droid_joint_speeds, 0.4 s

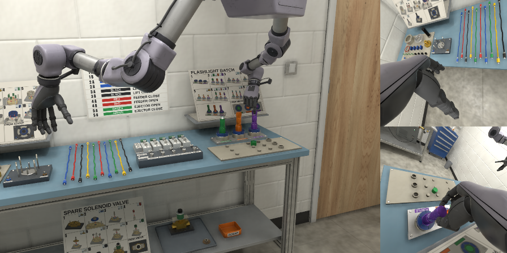R joints 15 40 45 66 -97 -138, 298 -547 1008, 0 0 -100, -27 96 0, 12, tips 14 27 124, 22 66 125, 5 43 71, -11 40 63, -27 38 57. L joints 17 27 85 27 -87 3, 492 451 1141, -37 -5 -93, -93 -7 37, 96, tips 15 12 123, 26 -105 124, 5 -106 125, -16 -106 122, -40 -102 103. Torso joints 780. Base. Camera -441 945 1402, 60 -75 -28, -79 -62 -3

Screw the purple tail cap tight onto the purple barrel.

[-1.02, 0.42, 0.87, 1.17, 1.46, 1.74, 1.00, 0.000, 0.000, 0.000, 0.000, -0.003, -0.001, 0.000, 0.000, -0.012, 0.000, 0.001, -0.012, 0.000, 0.001, -0.007, 0.00, 0.00, 0.00, 0.00, 0.00, 0.00, 0.00, 0.000, 0.000, 0.000, 0.000, 0.000, 0.000, 0.000, 0.000, 0.000, 0.000, 0.000, 0.000, 0.000, 0.000, 0.000, 0.000, 0.000, 0.000, 0.000]
